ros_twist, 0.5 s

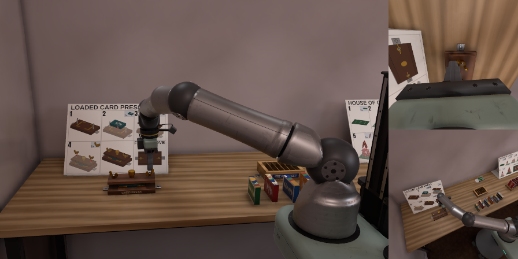R 461 -511 834, 0 0 -100, -10 99 0, 0. Base. Camera 451 680 1334, -12 -95 -28, -99 13 1

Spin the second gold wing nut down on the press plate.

twist: {linear: {x: 0.025, y: 0.086, z: -0.001}, angular: {x: 0.01, y: 0.01, z: 0.23}}
gripper: {position: 0.000}
cmd_vel: {linear: {x: 0.000, y: 0.000}, angular: {z: 0.000}}
